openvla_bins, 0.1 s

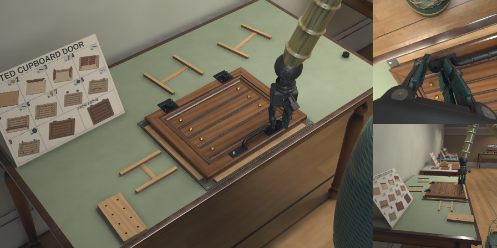R 312 -13 1855, -1 71 71, -100 4 -5, 31. Base. Camera 1361, 1 -71 -70

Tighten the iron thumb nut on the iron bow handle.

128 128 128 129 99 97 71 128 128 128
